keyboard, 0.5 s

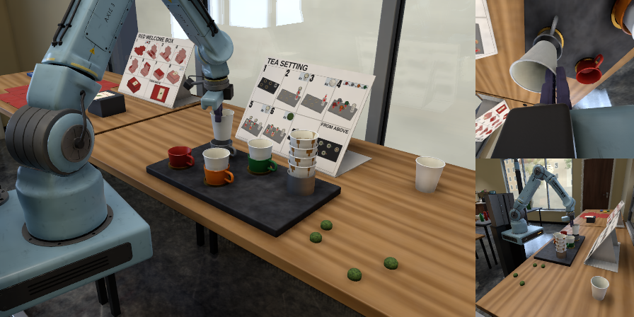R -56 371 1115, 4 99 12, -26 13 -96, 3. Base. Camera 505, 0 41 91, 100 1 0

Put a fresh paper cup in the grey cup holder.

> a2 f2 w1 x3
